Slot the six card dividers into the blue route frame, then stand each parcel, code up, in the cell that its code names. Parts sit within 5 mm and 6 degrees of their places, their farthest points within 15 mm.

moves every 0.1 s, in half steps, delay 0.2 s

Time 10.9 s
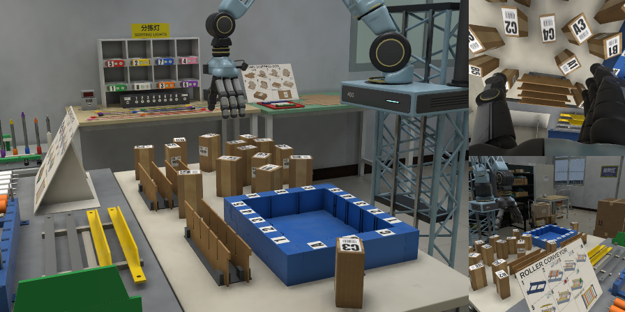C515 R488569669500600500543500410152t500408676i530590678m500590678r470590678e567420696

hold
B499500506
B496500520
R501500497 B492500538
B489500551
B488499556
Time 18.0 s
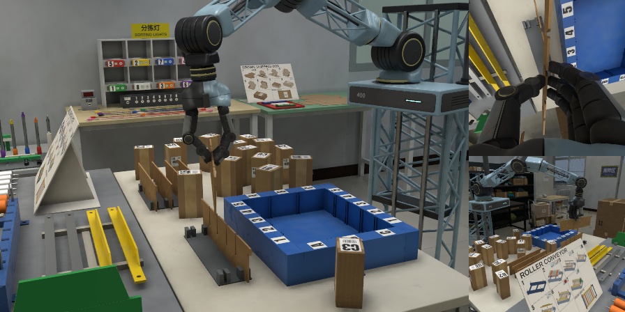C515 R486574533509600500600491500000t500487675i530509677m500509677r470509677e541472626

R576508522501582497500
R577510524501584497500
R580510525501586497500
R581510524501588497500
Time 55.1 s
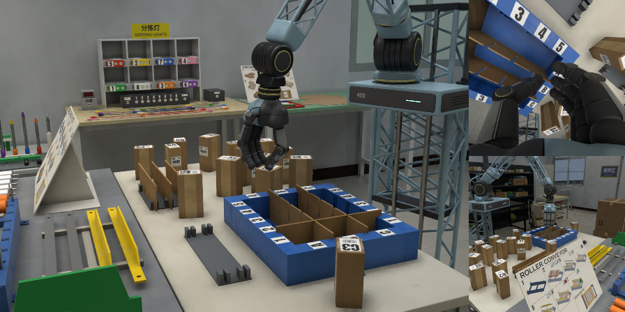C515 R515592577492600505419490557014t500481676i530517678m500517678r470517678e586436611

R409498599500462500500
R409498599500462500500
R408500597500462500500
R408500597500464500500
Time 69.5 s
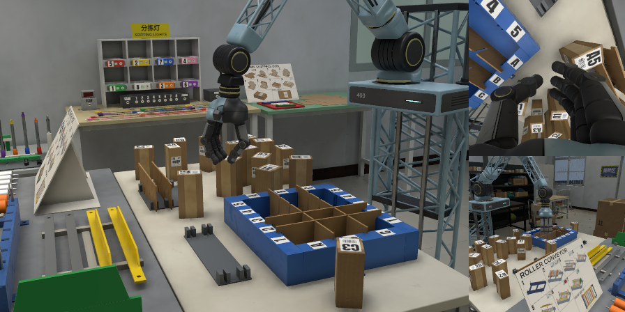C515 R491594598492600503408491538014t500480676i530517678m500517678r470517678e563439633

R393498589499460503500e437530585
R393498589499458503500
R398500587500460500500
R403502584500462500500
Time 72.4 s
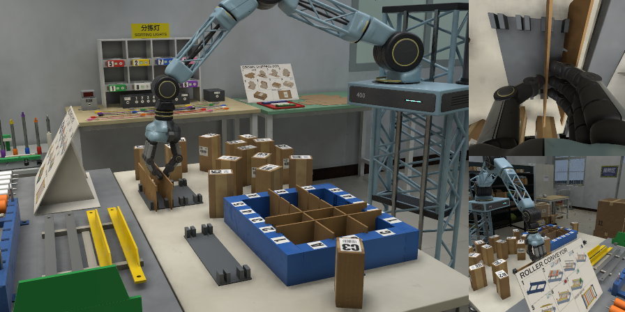C515 R436618645491600496406490466003t500485676i530511678m500512678r470511678e526473672

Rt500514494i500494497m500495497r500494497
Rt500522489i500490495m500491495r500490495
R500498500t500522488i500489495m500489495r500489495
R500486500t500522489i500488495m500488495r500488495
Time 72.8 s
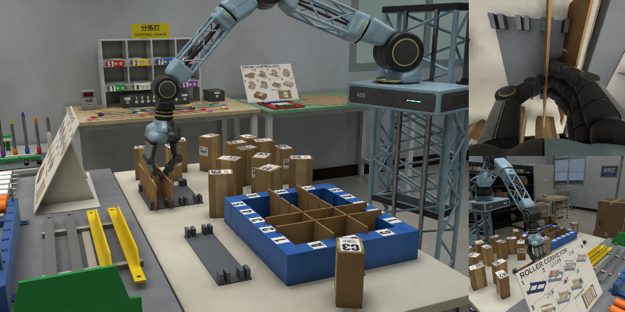C515 R436618645491600496406490466000t500486676i530509678m500510678r470510678e526473672

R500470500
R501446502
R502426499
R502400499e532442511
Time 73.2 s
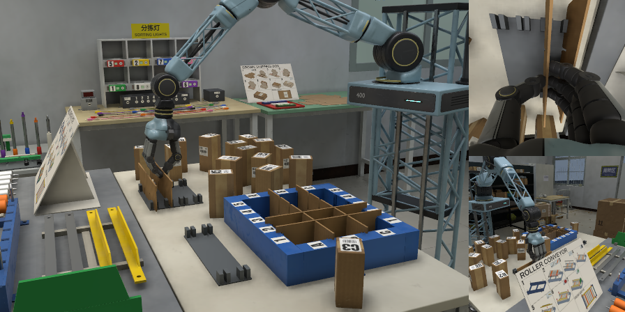C515 R436616645491599496406490466000t500488675i530509678m500509678r470509678e527471672

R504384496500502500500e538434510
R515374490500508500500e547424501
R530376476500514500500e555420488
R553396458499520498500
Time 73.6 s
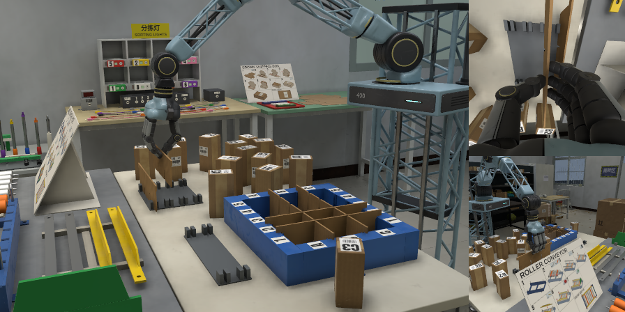C515 R437596645490599496406489467000t500488675i530509678m500509678r470509678e533459674

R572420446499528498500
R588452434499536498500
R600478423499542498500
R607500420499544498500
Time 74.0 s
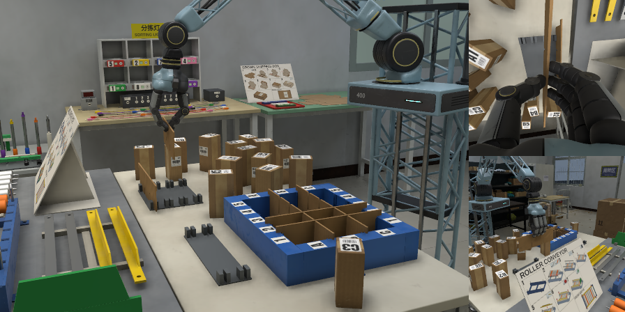C515 R446574637490599497403489480000t500488675i530509678m500509678r470509678e546443669

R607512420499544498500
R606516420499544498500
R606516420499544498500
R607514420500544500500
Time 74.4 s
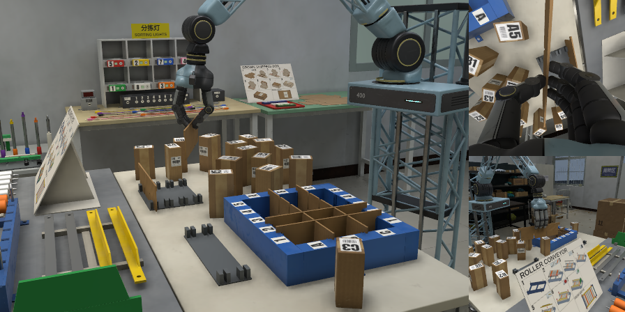C515 R468573621489599499401489511000t500488675i530509678m500509678r470509678e559432656

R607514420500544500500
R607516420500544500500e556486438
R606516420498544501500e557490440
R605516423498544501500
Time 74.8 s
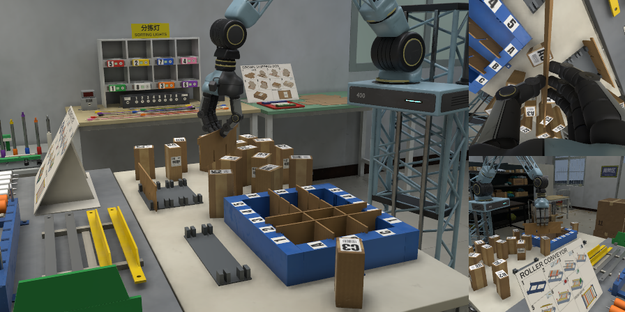C515 R490576605489599502409490541000t500488675i530509678m500509678r470509678e572428641

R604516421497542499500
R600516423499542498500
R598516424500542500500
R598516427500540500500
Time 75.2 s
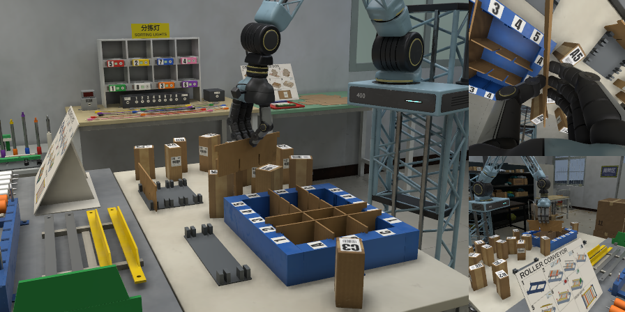C515 R509579591489599503424490564000t500488675i530509678m500509678r470509678e584426629

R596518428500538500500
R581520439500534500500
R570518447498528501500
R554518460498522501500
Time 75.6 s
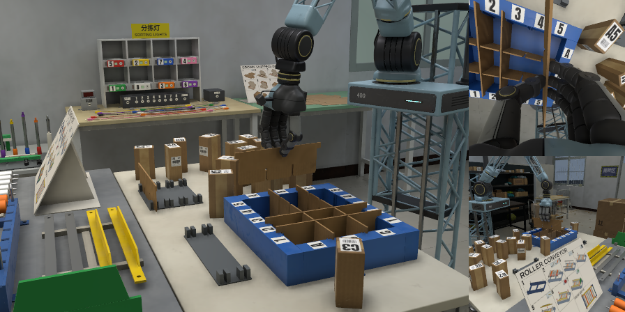C515 R532583573491599506449490585000t500488675i530509678m500509678r470509678e597427616

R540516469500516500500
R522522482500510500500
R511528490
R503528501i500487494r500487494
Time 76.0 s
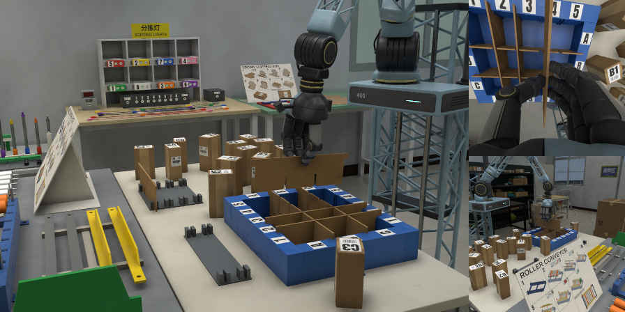C515 R543586565492599507463490593000t500488675i530509678m500509678r470509678e605429608

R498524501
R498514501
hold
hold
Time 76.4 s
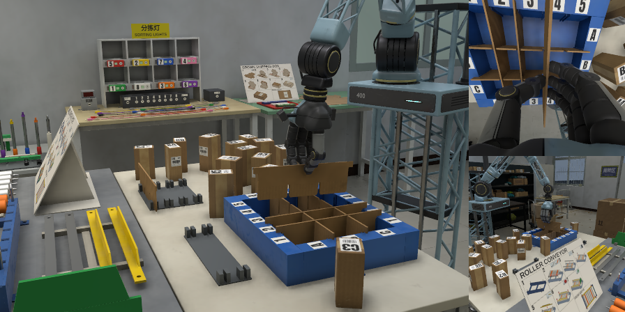C515 R545592563492599507466490594000t500488675i530509678m500509678r470509678e604432605

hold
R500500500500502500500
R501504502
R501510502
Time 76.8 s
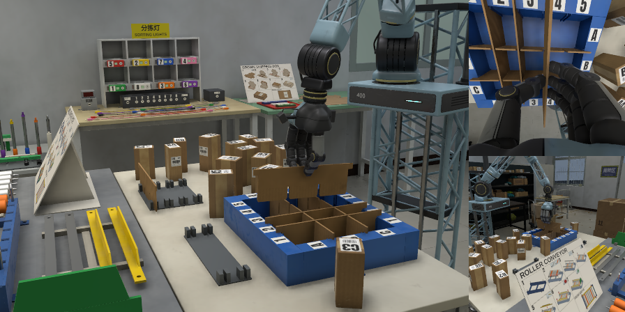C515 R545593563492599507466491594000t500488675i530509678m500509678r470509678e604432605

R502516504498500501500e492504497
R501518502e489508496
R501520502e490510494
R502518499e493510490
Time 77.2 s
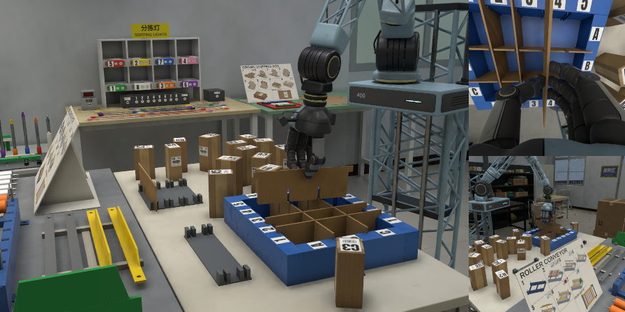C515 R545595564492599507467491594000t500488675i530509678m500509678r470509678e603433604

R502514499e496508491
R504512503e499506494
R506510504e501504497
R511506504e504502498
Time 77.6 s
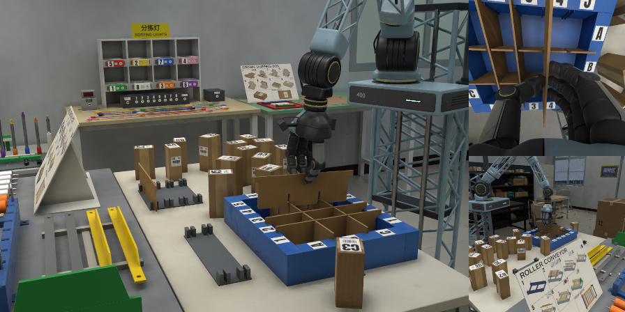C515 R545598564492599507467491594000t500488675i530509678m500509678r470509678e602435603

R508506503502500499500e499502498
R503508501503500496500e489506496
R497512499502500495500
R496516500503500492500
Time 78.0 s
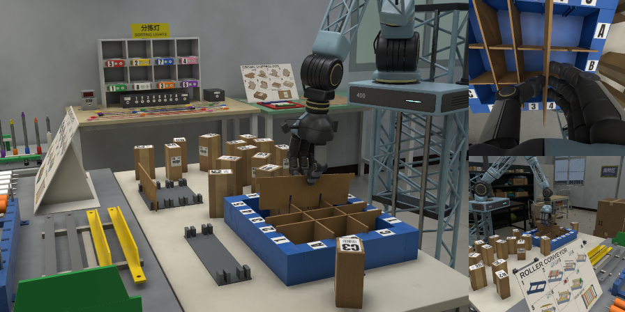C515 R547600564491599507467491594000t500488675i530509677m500509678r470509678e602435602

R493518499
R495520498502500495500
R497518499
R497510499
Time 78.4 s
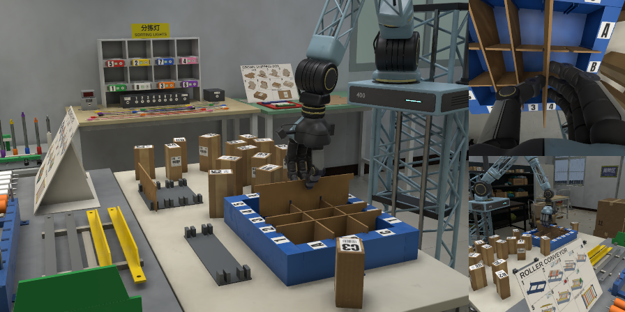C515 R546603564495600509466490594000t500488675i530509678m500509678r470509678e598438601

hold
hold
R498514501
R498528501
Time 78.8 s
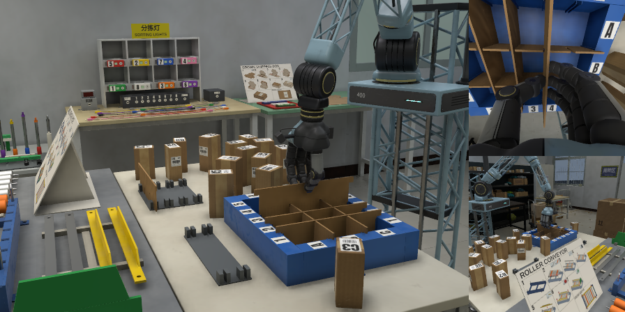C515 R546605564496600509466491594000t500488675i530509678m500509678r470509678e596440600

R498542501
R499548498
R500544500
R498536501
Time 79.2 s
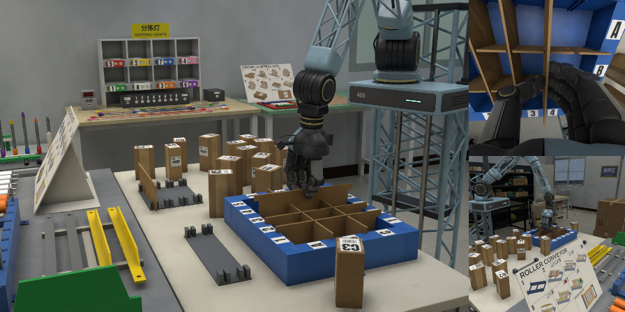C515 R546610564496600509466491594000t500488675i530509677m500509678r470509678e595443598

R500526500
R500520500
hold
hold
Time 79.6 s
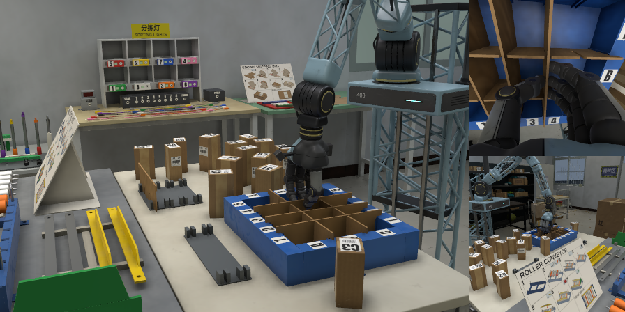C515 R545617564497600509466491594000t500488675i530509677m500509678r470509678e593448595

hold
Rt500516492i500490496m500492497r500490496
Rt500506498i500497499m500497499r500497499
Rt500499500i500501500m500501500r500501500
hold
Rt500499500m500501500r500501500
Ri500501500
R501502502t500497500i500503500m500503500r500503500
Rt500494500i500507500m500507500r500507500
Rt500493500i500506500m500506500r500508500
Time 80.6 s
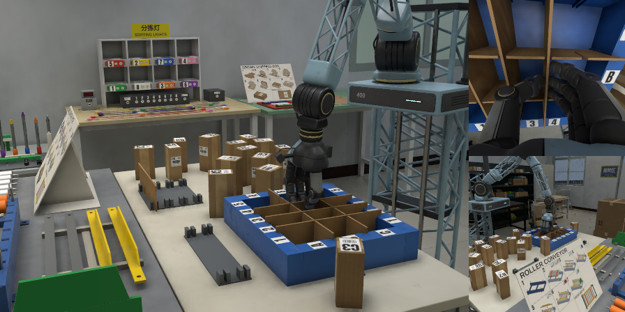C515 R545618564496600509466491594002t500486676i530511678m500511678r470511678e592448594

R500500500t500496500r500508500
Rt500499500
hold
hold
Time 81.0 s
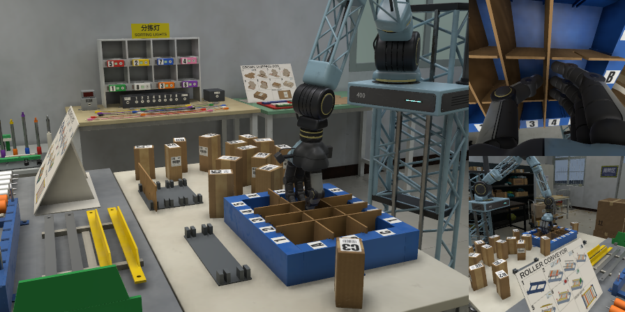C515 R545618564496600509466491594014t500480676i530517678m500517678r470518678e592448594

R500486500
R500468500r500499500
R498442501r500498500
R492422506500496500500r500497500
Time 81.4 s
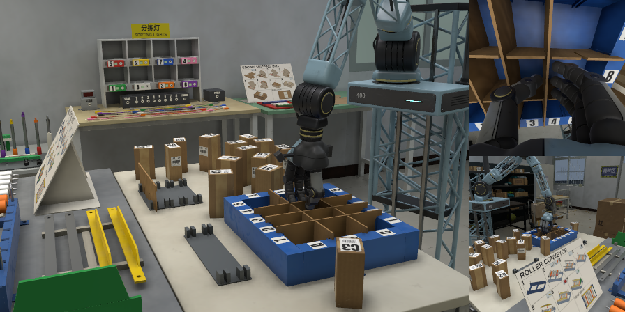C515 R545616564496600509466491594014t500480676i530517678m500517678r470521678e592448594

R475416517500490500500
R454422530500484500500
R427446546502474499500
R406468558502466499500e440484559
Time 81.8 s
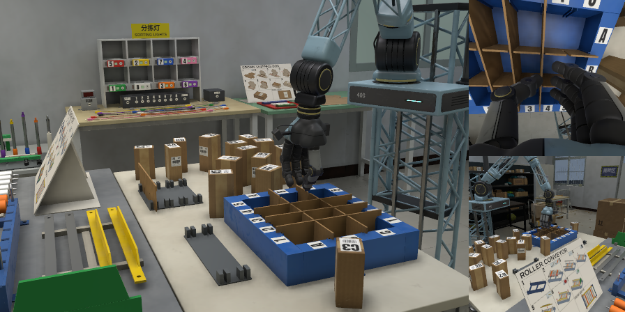C515 R543603565496600508463491593014t500480676i530517678m500517678r470518678e596438602

R392486570500460500500e424496563
R386492572500458500500
R387496574500458500500
R386496572500458500500
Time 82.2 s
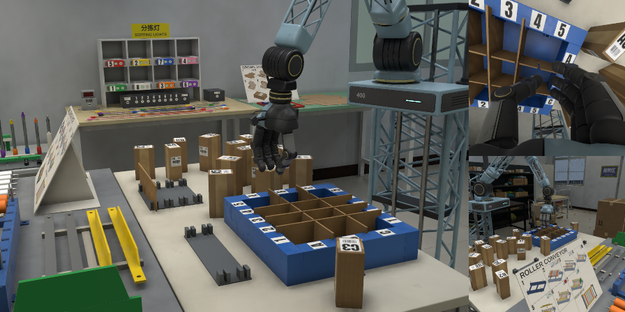C515 R522595578494600507440490580014t500480676i530517678m500517678r470518678e586434614

R387498574500458500500
R386496572500458500500
R386496572500458500500
R386496572500458500500
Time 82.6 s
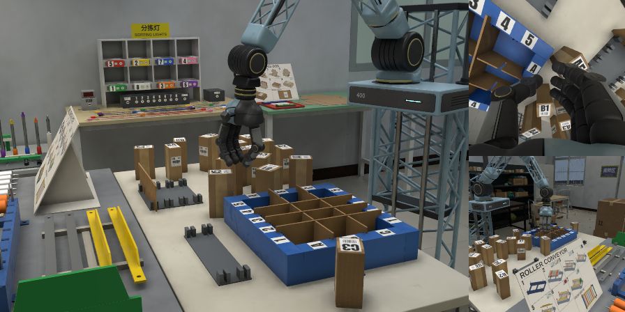C515 R502594591492600506421490561014t500480676i530517678m500517678r470518678e571436626

R387496574500458500500
R386496572498458501500e431530581
R386496572498458501500e432536583
R385498575498458501500e437542580
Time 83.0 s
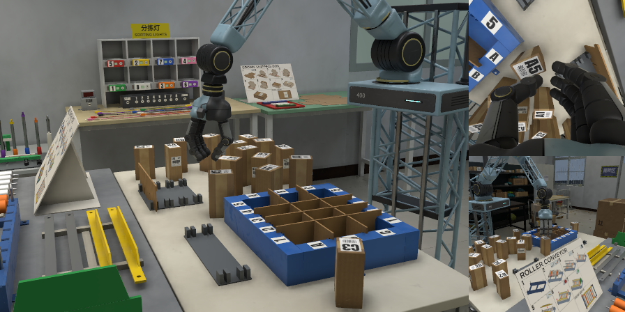C515 R475593608491600503405491531014t500480676i530517678m500517678r470518678e556441640

R386498572500458500500e440548577
R388498572501458502500
R392500570499460503500
R400502563498462501500
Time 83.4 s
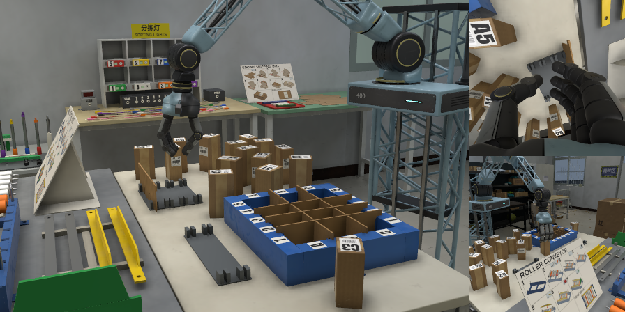C515 R452592623491600500400491501014t500480676i530517678m500517678r470518678e543450657

R413504555500466500500
R427506546501472502500
R445508534499480503500
R459510525499486503500
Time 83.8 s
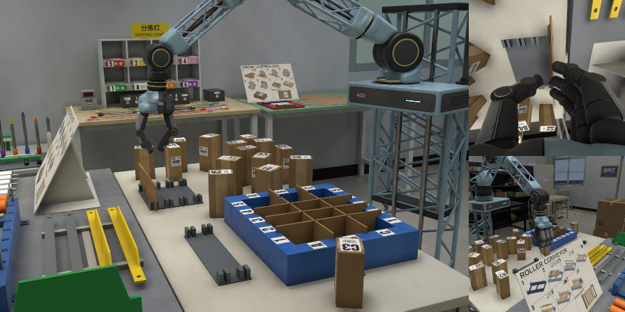C515 R434592634492600498403491478014t500480676i530518678m500517678r470518678e532462669

R476520514501492502500
R491528504501496502500
R500528500
R501520502
